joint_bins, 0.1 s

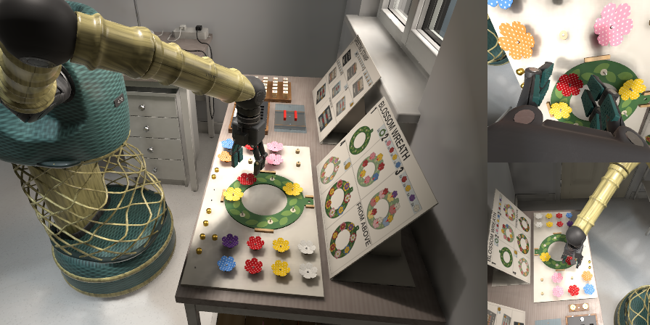R joints 131 32 40 111 -62 -59 -17, 694 -155 69, 0 0 -100, 95 -30 0, 63. Torso joints 444. Camera 856 -939 694, -17 77 -61, 98 22 0

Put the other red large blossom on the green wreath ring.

125 123 134 127 129 127 122 143 128
